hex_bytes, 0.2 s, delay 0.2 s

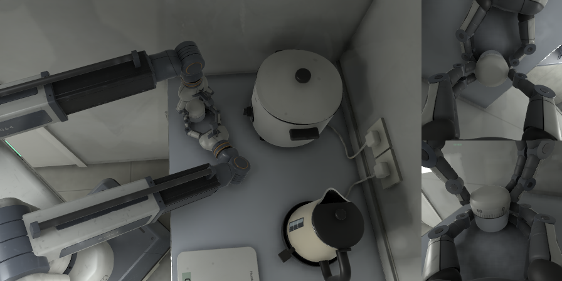R -50 965 501, -49 19 85, 87 0 50, 56, tips 0 -38 145, 12 36 147, -12 35 147. L -56 926 508, 1 100 -1, -77 0 -64, 54, tips 0 36 145, 12 -34 146, -12 -34 146. Camera 986, -1 92 39, 100 1 0

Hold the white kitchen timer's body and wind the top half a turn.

8027FE7F57F5801801AD68008008008008008008008008008088047FD7F6810D18B22800800800800800800800800800
